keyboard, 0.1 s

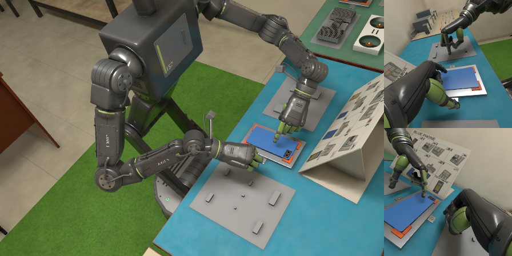R 37 947 606, 47 87 15, 83 -38 -40, 0, tips 21 44 80, 17 47 124, 6 44 74, -10 40 66, -22 39 60. L 127 950 722, -38 92 7, 32 6 95, 61, tips 15 5 124, 15 -99 125, 6 -44 74, -10 -40 66, -21 -39 60. Base. Camera 1010, -14 77 62, 98 18 0

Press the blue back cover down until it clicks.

R> d10 f3 w17 e1 L> d10 r7 w14 k2 q7
